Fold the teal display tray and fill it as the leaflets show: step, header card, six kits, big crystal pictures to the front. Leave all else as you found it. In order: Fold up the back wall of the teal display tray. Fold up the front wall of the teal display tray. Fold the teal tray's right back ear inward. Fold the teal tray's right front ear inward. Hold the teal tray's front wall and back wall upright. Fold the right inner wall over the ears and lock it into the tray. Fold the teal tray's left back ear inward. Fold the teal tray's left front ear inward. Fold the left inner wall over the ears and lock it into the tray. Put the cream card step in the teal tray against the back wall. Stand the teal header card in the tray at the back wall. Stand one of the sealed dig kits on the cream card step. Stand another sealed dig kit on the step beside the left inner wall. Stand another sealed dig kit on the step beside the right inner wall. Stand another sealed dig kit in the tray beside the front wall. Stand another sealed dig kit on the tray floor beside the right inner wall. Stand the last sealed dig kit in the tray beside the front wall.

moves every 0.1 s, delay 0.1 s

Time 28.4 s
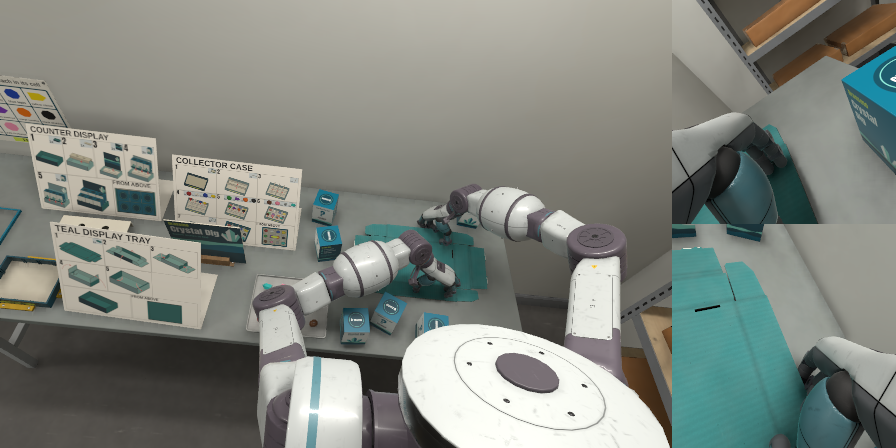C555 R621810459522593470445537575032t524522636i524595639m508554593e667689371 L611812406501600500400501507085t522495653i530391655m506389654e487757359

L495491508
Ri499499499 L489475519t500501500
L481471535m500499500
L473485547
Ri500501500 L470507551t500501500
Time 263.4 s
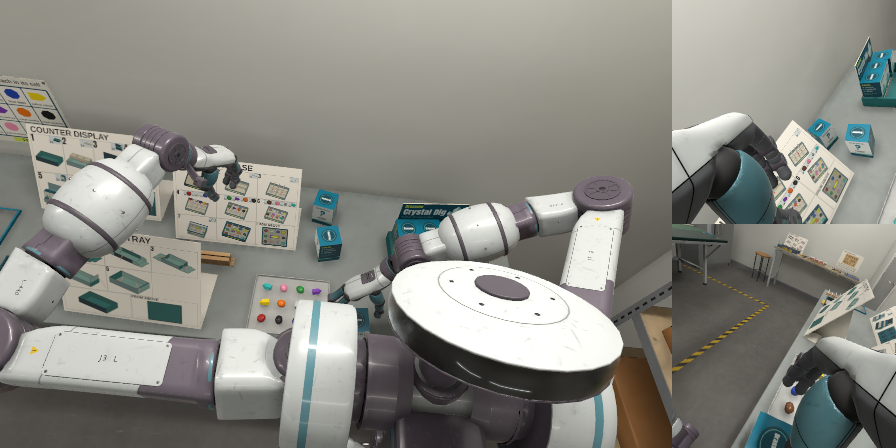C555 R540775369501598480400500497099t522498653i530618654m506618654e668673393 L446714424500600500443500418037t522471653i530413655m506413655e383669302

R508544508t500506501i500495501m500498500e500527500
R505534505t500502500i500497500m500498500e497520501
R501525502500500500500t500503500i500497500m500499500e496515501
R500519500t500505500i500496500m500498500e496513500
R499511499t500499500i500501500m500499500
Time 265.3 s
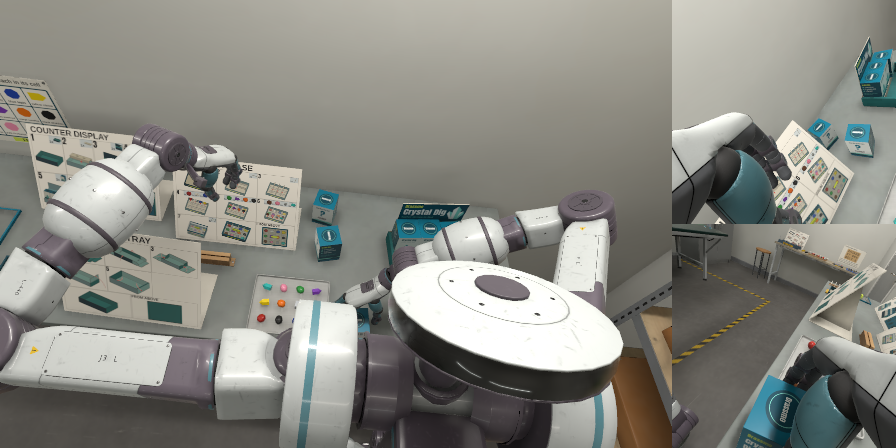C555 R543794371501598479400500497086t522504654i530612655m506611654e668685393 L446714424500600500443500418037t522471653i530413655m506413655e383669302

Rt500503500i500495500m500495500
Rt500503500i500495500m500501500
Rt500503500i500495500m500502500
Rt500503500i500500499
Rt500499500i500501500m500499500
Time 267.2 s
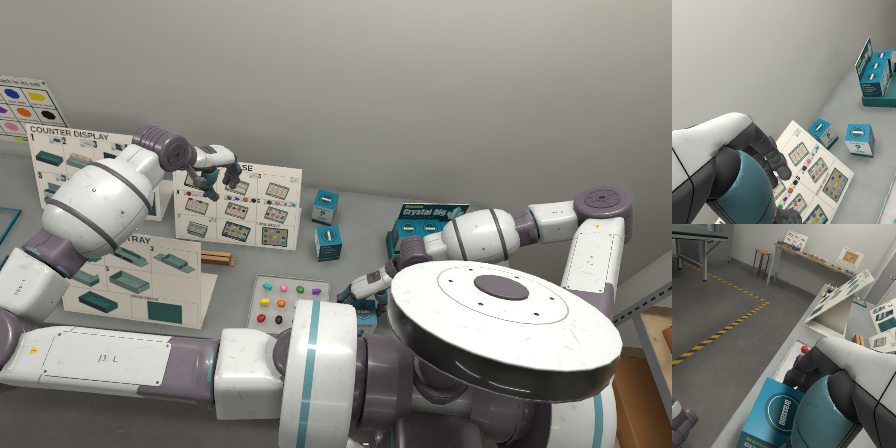C555 R548784376501598480400500497071t521512653i530603655m506604655e674678389 L445714424500600500443500418037t522471653i530413655m506413655e383669302

R543476541e540494472
R543475542500499500500e535493473
R542475542
R542475543
R542475543e521494480
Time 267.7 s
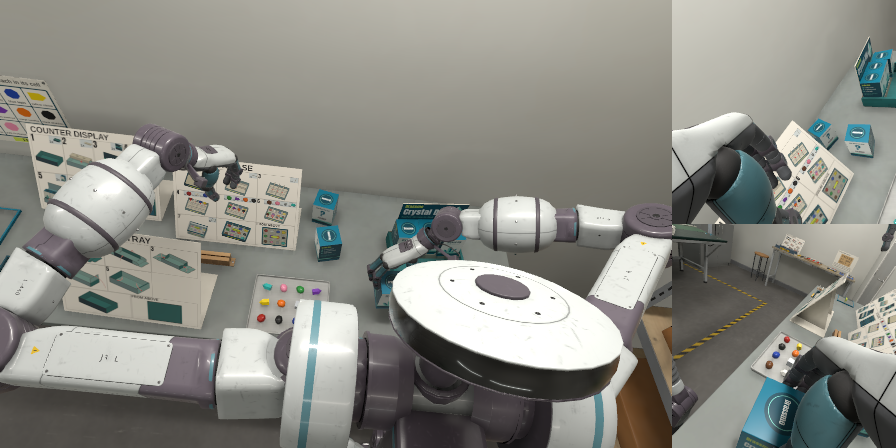C555 R570771395500598479400499496071t521512653i530603655m506604655e693674374 L446714424500600500443500418037t522471653i530413655m506413655e383669302

R542475543e516492484
R542475543500499498500t502510500e513492486
R541476542e510493488
R539478539e507493492
R532486532500500499500e504496496
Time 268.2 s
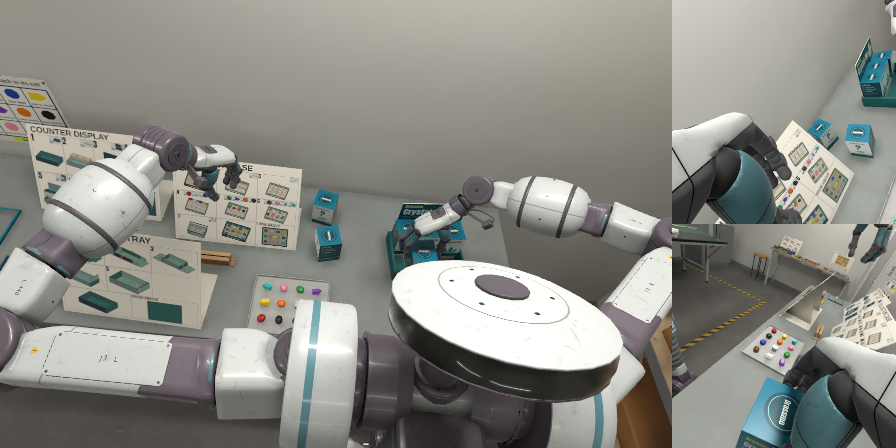C555 R592758415501598479400500495071t522512653i530603655m506604655e701672365 L446714424500600500443500418037t522471653i530413655m506413655e383669301

R524496523e501500499
R513500513
R504500505
hold
R499500500
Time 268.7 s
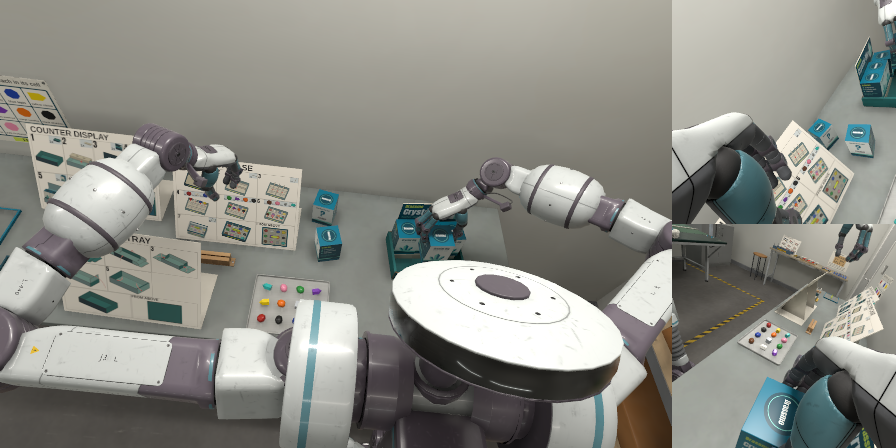C555 R603755424501598479400500495071t522512653i530603655m506604655e703671363 L446714424500600500443500418037t522471653i530413655m506413655e383669302

hold
R500509500501500500500
R500525500502500500500
R500538500503499500500e498516503
R500542501504499500500e497516503
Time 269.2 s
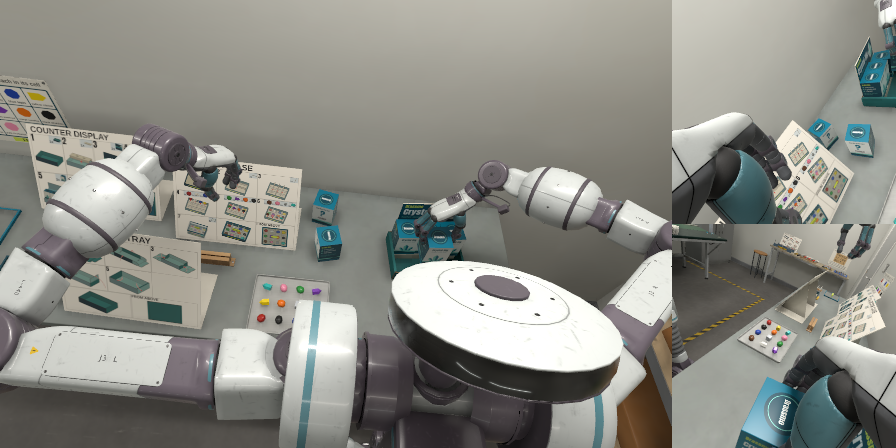C555 R603759424501598480400500495071t522512653i530603655m506604655e702673363 L446714424500600500443500418037t522471653i530413655m506413655e383669302

R499537506505500501500e496514504
R498528515505500501500
R498519518504500501500
R498510514504500500500
R500508506503500500500
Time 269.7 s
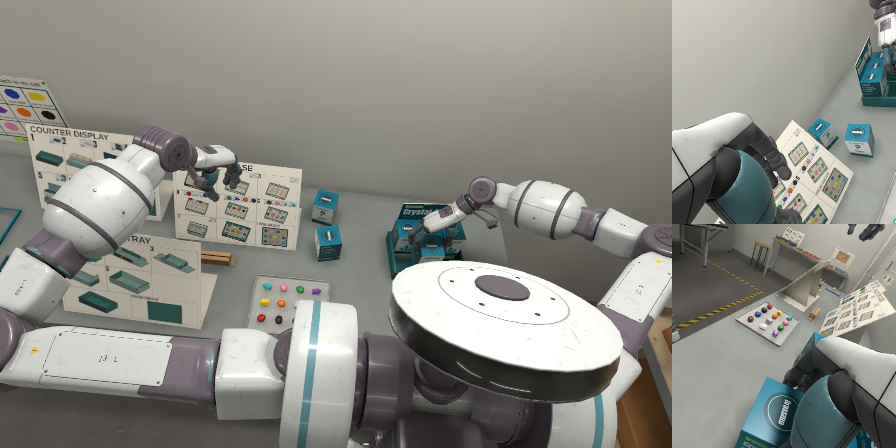C555 R603776429501599487400500494071t522512653i530603655m506604655e699681367 L446714424499600500443500418037t522471653i530413655m506413655e383669302

R500508501
R500510500
R500511500499500500500
R500511501496500499500
R500509502492500499500e489505511
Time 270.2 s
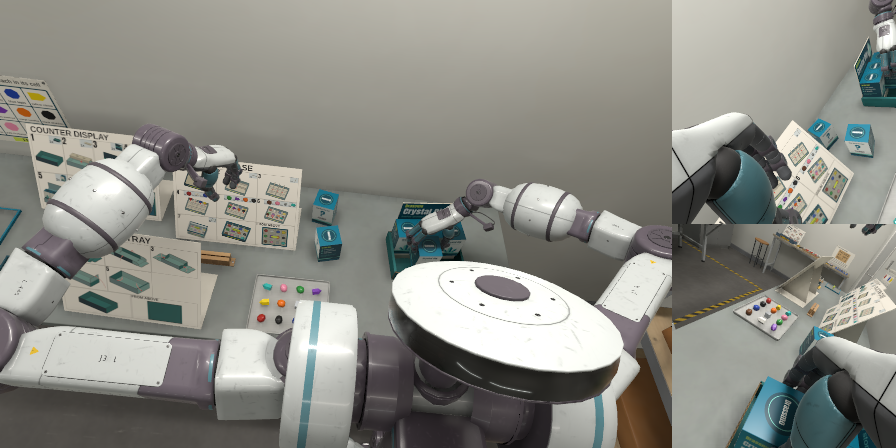C555 R603781431501599489400500494071t522512653i530603655m506604655e699684367 L446714424500600500443500418037t522471653i530413655m506413655e383669302

R499509502491500499500e488505511
R500510500e492505507
R500514500e495507503
R501518500e496509502
R500519501e495510503
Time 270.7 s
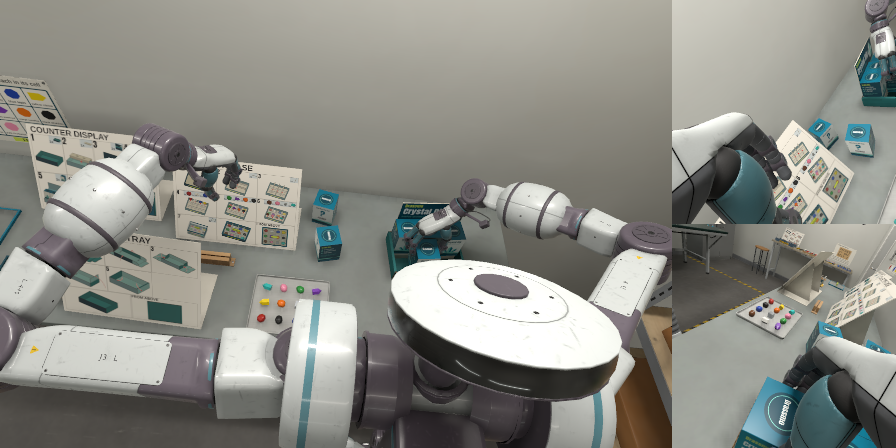C555 R602786431502598479400500494071t522512653i530603655m506604655e694687371 L445714425500600500443500418037t522471653i530413655m506413655e383669302

R500516501e496509503
R500511501e498506502
R500505501e499502501
hold
hold
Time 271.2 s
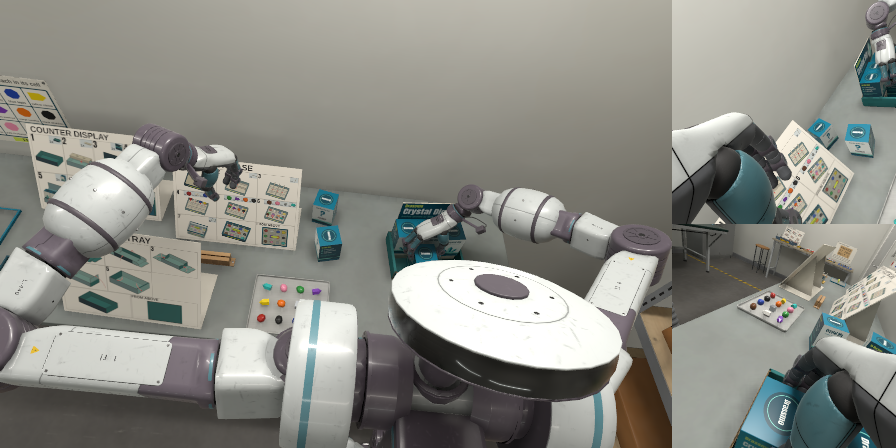C555 R603793432501598479400500494071t523511653i530603655m506604655e693690373 L446714424500600500443500418037t522471653i530413655m506413655e383669302

hold
Rt499508500i499494500m500499500
R500500500t500503500i500498500
Rt500499500i500501500m500501500
R500498500
R500494500i500501500m500501500
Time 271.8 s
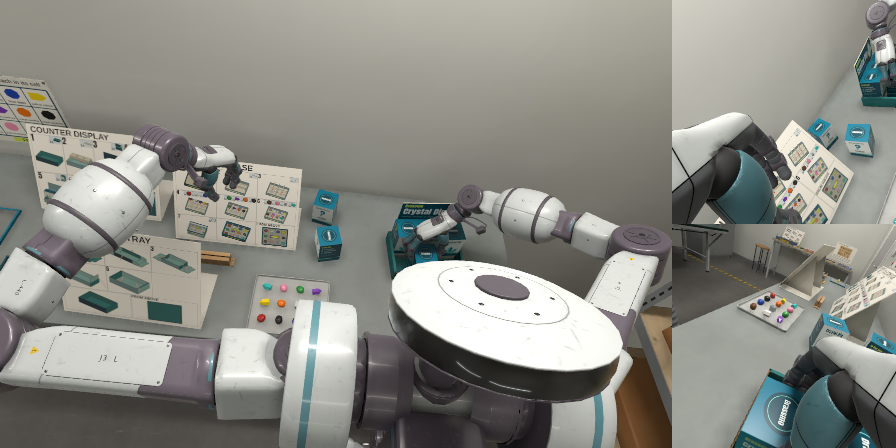C555 R603793431501598479400500494073t523510653i530603655m506604655e693690373 L446714424500600500443500418037t522471653i530413655m506413655e383669302

R500489500t500499500i500501500m500502500
R500479501t500497500i500503500m500503500
R500473500t500495500i500507500m500505500
R499479500t499496500i500505500e503488498
R500492499t499499500
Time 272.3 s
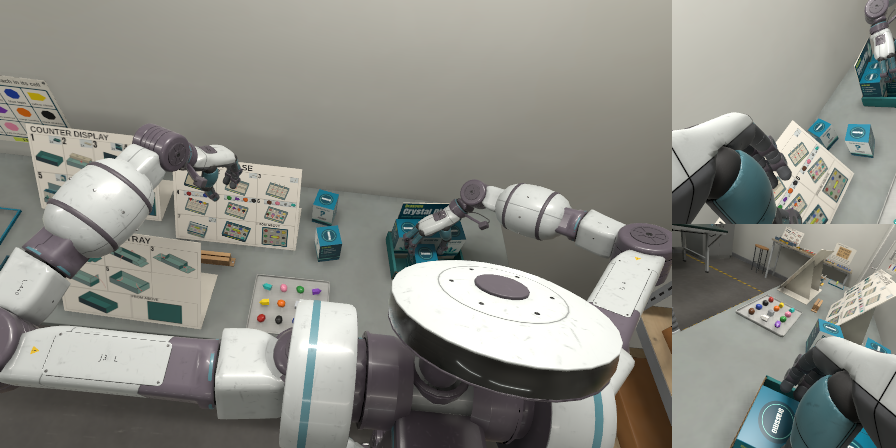C555 R603785432502598480400500494080t522507653i530608655m506608655e695687371 L446714424500600500443500418037t522471653i530413655m506413655e383669302

hold
hold
Ri499500500
hold
R500495500 L503502501500499500500t500501500i500499500m500499500
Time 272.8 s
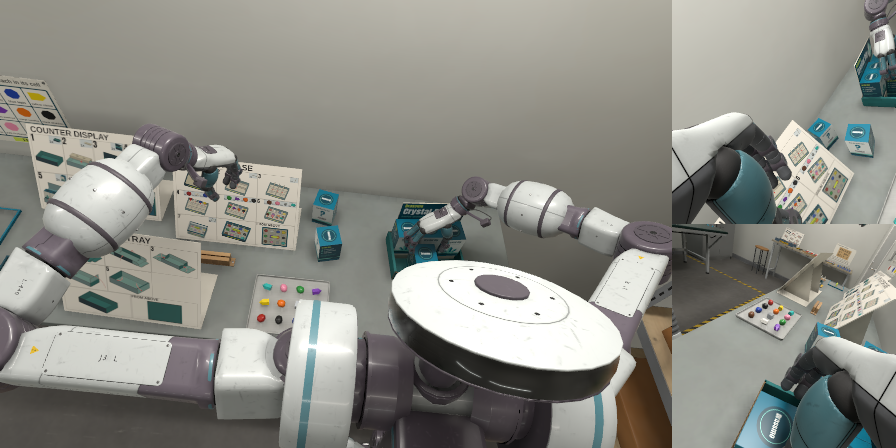C555 R603783432502598479400500494084t522505653i530610655m506610655e695685371 L446714424500600500443500418037t522471653i530413655m506413655e383669302

R500473500 L519516506500494501500t500505500i500495500m500495500
R502449500500501500500e511474492 L537530512499489503500t500508500i500492500m500492500
R514439497501506500500e522467480 L549539515500486504500t500510500i500490500m500490500
R528445493501512500500e533470465 L551540516500485504500t500511500i500489500m500489500
R545455488502518500500e543477448 L551540515500485504500t500511500i500489500m500489500
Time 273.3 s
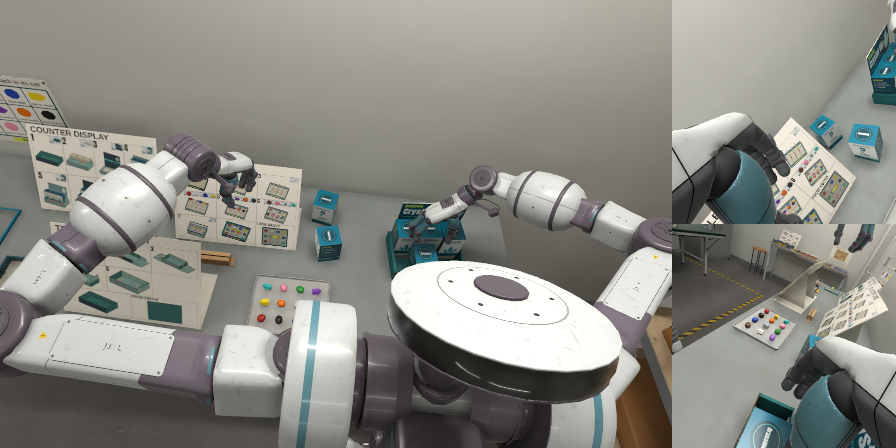C555 R604767431501598480400501497084t522506653i530610655m506610655e699677367 L457724428496600499454498411052t521478653i530406655m506405655e384672311

R554461485504521500500e546482436 L551539514500485504500t500512500i500489500m500489500
R559466484504523500500e545486429 L551539515500485504500t500512500i500489500m500489500e514525560
R558466484504523500500e539491427 L551539515500485504500t500512500i500489500m500489500
R557466485503523499500e534495426 L550539517500485504500t500509500i500491500m500491500
R557466485503523499500e528500427 L549541517499485504500t500506500
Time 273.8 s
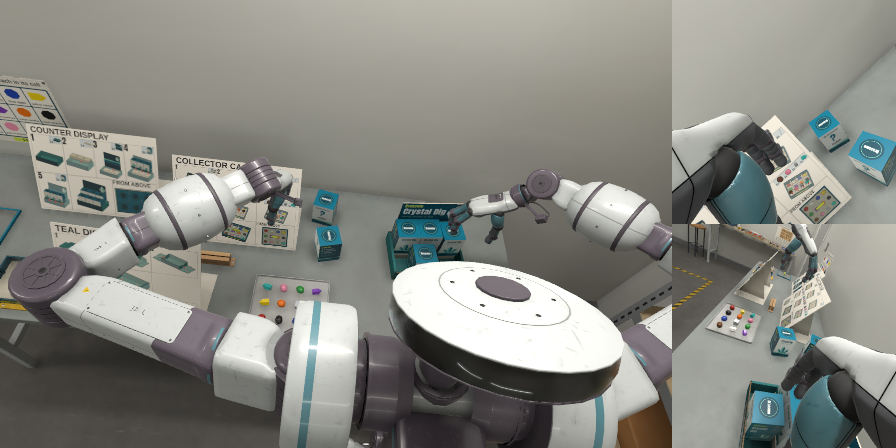C555 R630747423496599487405500532084t522506653i530610655m506610655e719668335 L482743434491600497479495402088t521496653i530388655m506388655e390684338

R557466485503523498500e522505429 L549541517499485504500
R557465485503523498500 L550540516499485504500
R557464485504523497500 L550538516499485504500
R557468484503523497500 L548540514498486504500
R557467486503524497500 L541534512498488503500
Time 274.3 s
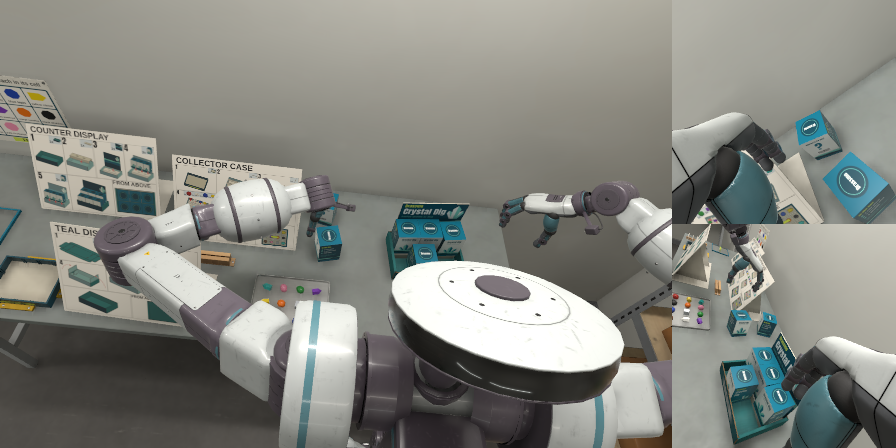C555 R658730414496600495426500567084t522506653i529610655m506610655e728671299 L507763441487599492505492400099t521502653i530383655m506383655e411702369

R555467486502523497500 L531524510499491502500
R546472488502519497500e499513465 L516513505500495502500
R534478490501514497500e499512477 L505505501e507502508
R517488495500508498500
R505494499
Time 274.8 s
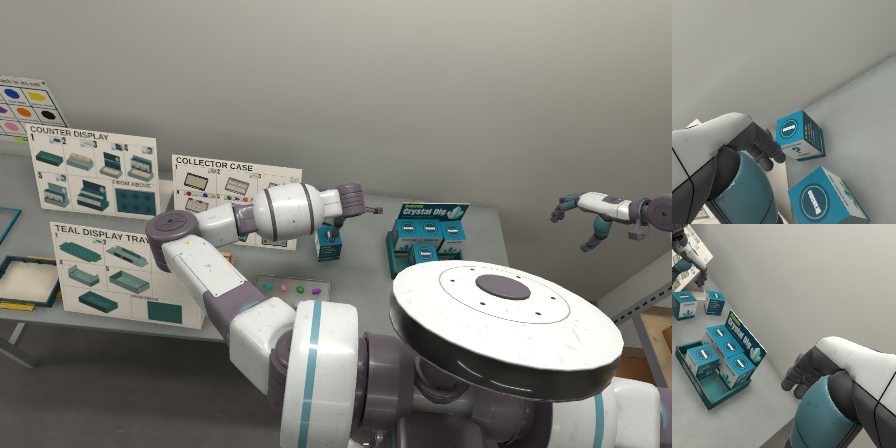C555 R683715406499600500455500589084t522506653i529610655m506610655e728678277 L520774443484598488519491402099t521502653i530383655m506383655e426712382

R500502501
hold
hold
hold
L502521500t500498500i500501500m500501500
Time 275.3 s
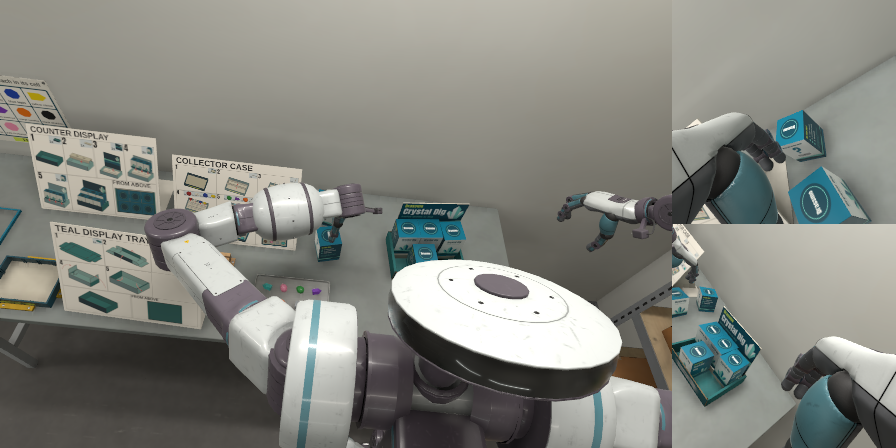C555 R685714406500600500457500590084t522506653i529610655m506610655e727679276 L520774444484598488519491402099t521502653i530383655m506383655e425711382

L504541500t500495500i500504500m500504500
L505547499t500495500
L504534500t500498500i499500500m500500499e505513498
L503524500t500494500i500502500m500501499e504507499
L502519499t500499500i500499500m500500499
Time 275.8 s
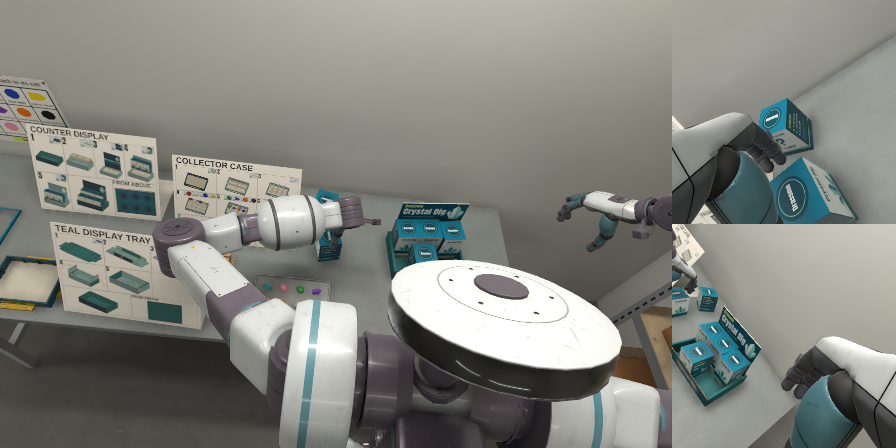C555 R684714406500600500457500590084t522506653i529610655m506610655e727679276 L521788444484598488519491402091t521497653i530386655m506386655e428718381

L501512499t500495500i500503500m500502500
Lt500502500i500501500
hold
hold
hold
Lt500496500i500502500m500504501
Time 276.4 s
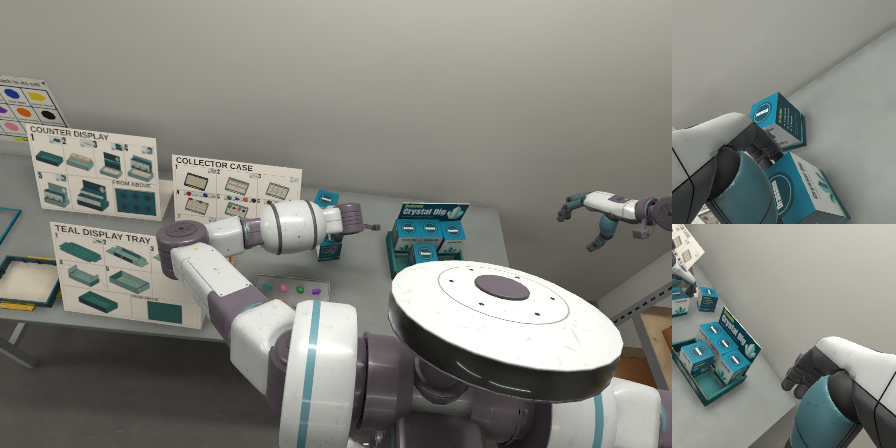C555 R684714406500600500457500590084t522506653i529610655m506610655e727678276 L522794444484598488519491402088t521496653i530387655m506387654e429720381

Lt500495500i500504500m500505500
Lt500495500m500505500
Lt500495500i500504500m500505500
Lt500496500i500504500m500505500
Lt500496500i500504500m500505500
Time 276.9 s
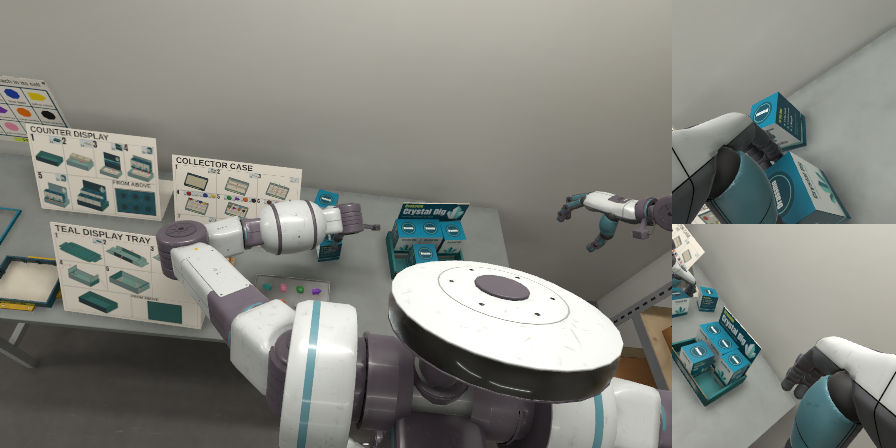C555 R684714406500600500457500590084t522506653i529610655m506610655e727678276 L522794444484598488519491402077t522490653i530392655m506394654e429720381

Lt500501500i500504500m499500500
Li500504500
Lt500498500i500500499m500501500
Lt500492500i500502500m500503500
Lt500488500i500504500m501504500
Lt500488499i500505500
Li500507500m500505499
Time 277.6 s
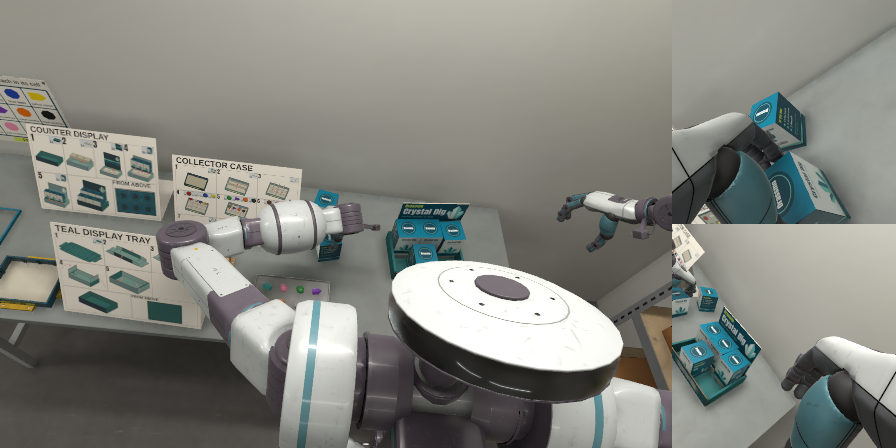C555 R684714406500600500457500590084t522506653i529610655m506610655e727678276 L522794444484598488519491402073t522489653i530395655m506395655e429720381

Lt500489500m500506499
hold
hold
L500493500
L500485500
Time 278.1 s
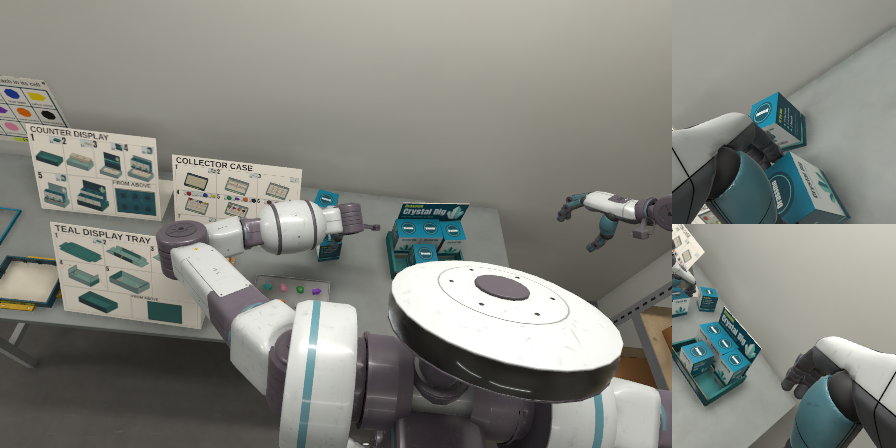C555 R684714406500600500457500590084t522506653i529610655m506610655e727678276 L522794444484598488519491402071t521488653i530396655m506396654e429720381

L500472500
L500462500e495483504
L501447500e495477507
L503436500e497474510
R500500500 L507431499e500474512
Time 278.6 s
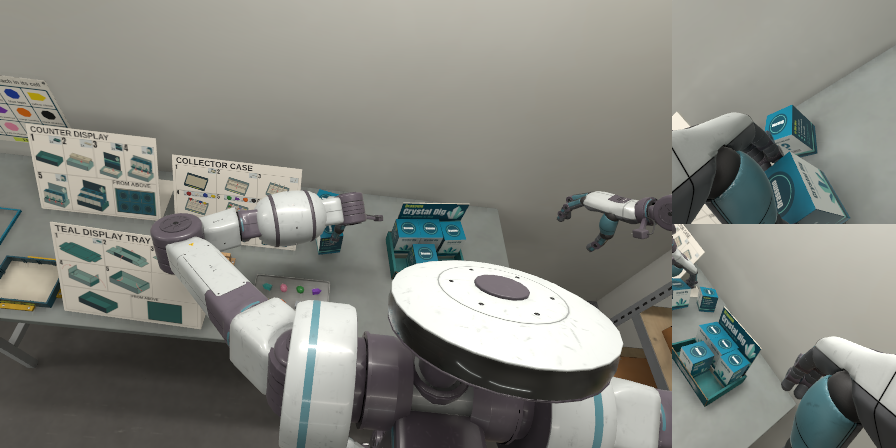C555 R684714406500600500457500590084t522506653i529610655m506610655e727678276 L522778444484598489519492402071t521488654i530396655m506396654e427713382

L511431499499502500500e505473515
L520434498499508500500e509474517
L531443496499515500500e513477519
L546463494500522501500e520485522
L557482493500527500500t501489500e526493524
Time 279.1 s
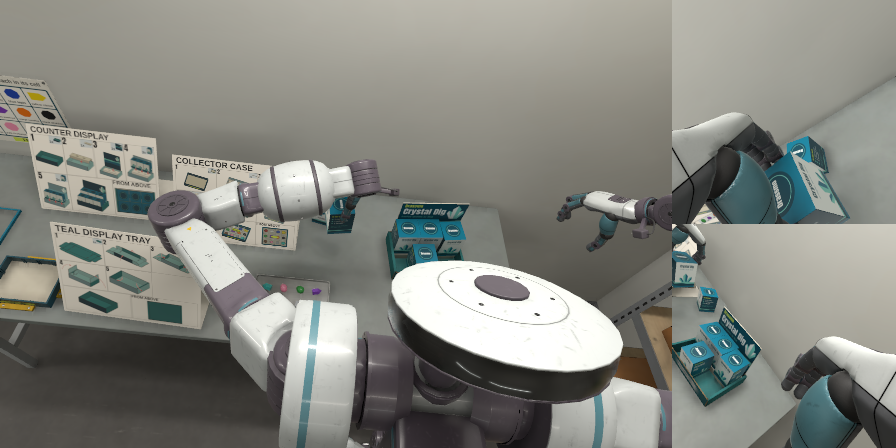C555 R684714406500600500457500590084t522506653i529610655m506610655e727678276 L529746442484598490508491401071t521488654i530396655m506396654e430701389

L564495492499529500500e531500525
L566498493499529500500e534502524
L567498493500529500500e536501523
L567500491500530499500e537502521
L567502491500530499500e537503520
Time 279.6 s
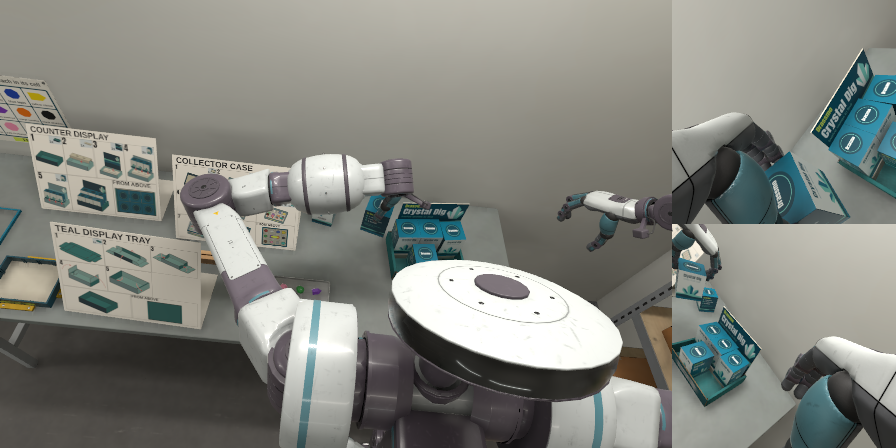C555 R684713406500600500457500590084t522506653i529610655m506610655e727678276 L560741438479598499461491408071t522488654i530396655m506396654e447699401

L566500492500529499500e539502519
L566499493500529499500e541501518
L567500492500529498500e542501517
L567501492500530498500e544501516
L566501492500530499500e546501514
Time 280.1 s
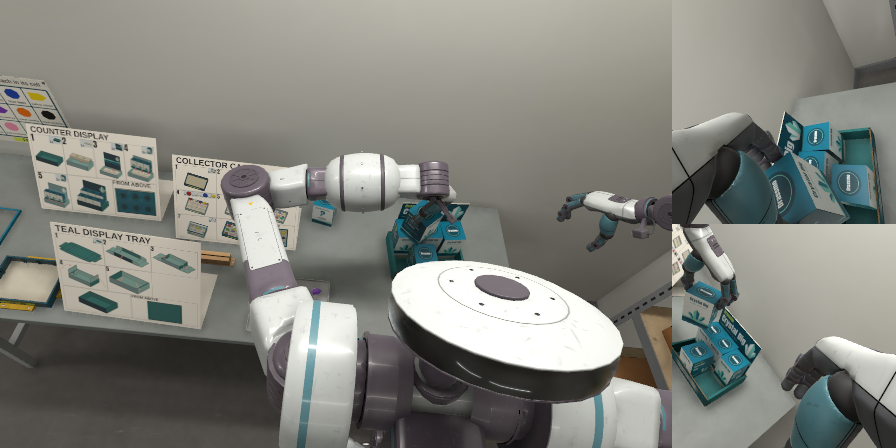C555 R684714406500600500457500590084t522506653i529610655m506610655e727678276 L593741432481598509421490439071t522488654i530396655m506396654e468699410

L565501492500529499500e548500512
L563503492499528499500
L554513494499525499500
L543524496500520499500
L525533498500511498500
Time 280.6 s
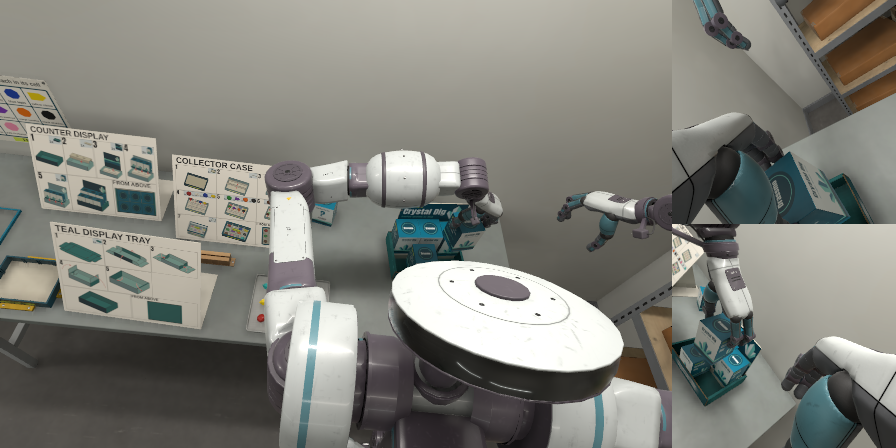C555 R685714406500600500457500590084t522506653i529610655m506610655e727678276 L624743427487598515402490484071t522488654i530396655m506396654e493699414

L510533499
L501523500500500499500
hold
hold
hold
